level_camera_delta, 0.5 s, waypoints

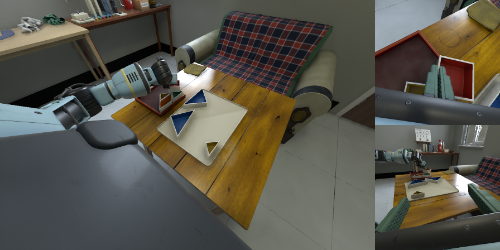R 414 247 -19, -48 7 87, 83 -27 48, 110. L -110 423 631, -3 72 69, 100 -1 5, 3. Base. Head 40 52. Camera 1144, 0 79 62, 100 0 0

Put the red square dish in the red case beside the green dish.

L444500516500492500498 B500500500
